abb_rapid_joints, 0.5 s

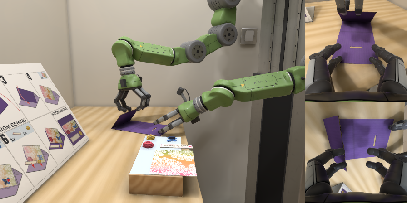R joints 2 1 51 47 138 133 0, 516 -184 68, -10 13 -99, -63 76 17, 48, tips 18 -32 132, 18 32 130, -18 32 130, -18 -32 130. L joints -33 -38 46 72 44 -30 55, 424 -99 29, 55 -66 -52, -77 -64 0, 74, tips 18 45 147, 18 -45 147, -18 -45 147, -18 45 147. Torso joints 760. Base. Camera 807 667 274, -39 -90 -18, -92 40 -1
T_ROB_R: MoveAbsJ [2.4,0.7,51.4,46.8,138.5,133.0,0.3], vmax, fine, tool0;
T_ROB_R: g_MoveTo 47.5;
T_ROB_R: Set_thumb [18.4,-31.9,131.6];
T_ROB_R: Set_index [18.4,31.6,130.3];
T_ROB_R: Set_middle [-18.4,31.6,130.3];
T_ROB_R: Set_ring [-18.4,-31.8,130.2];
T_ROB_L: MoveAbsJ [-32.5,-38.2,45.5,71.7,43.7,-30.0,55.2], vmax, fine, tool0;
T_ROB_L: g_MoveTo 73.7;
T_ROB_L: Set_thumb [18.4,45.1,146.6];
T_ROB_L: Set_index [18.4,-44.6,146.8];
T_ROB_L: Set_middle [-18.4,-45.0,146.9];
T_ROB_L: Set_ring [-18.4,44.8,146.8];
Set_torso [760.5];
Set_base [0.0,0.0,0.0];

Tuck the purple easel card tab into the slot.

T_ROB_R: MoveAbsJ [7.3,9.9,45.2,40.8,140.6,129.2,-2.5], vmax, fine, tool0;
T_ROB_R: g_MoveTo 48.5;
T_ROB_R: Set_thumb [18.4,-32.6,132.1];
T_ROB_R: Set_index [18.4,31.7,130.2];
T_ROB_R: Set_middle [-18.4,31.7,130.2];
T_ROB_R: Set_ring [-18.4,-31.9,130.1];
T_ROB_L: MoveAbsJ [-32.7,-37.2,44.6,70.4,43.5,-29.3,54.6], vmax, fine, tool0;
T_ROB_L: Set_index [18.4,-44.9,146.8];
T_ROB_L: Set_middle [-18.4,-51.8,147.4];
T_ROB_L: Set_ring [-18.4,42.5,147.7];
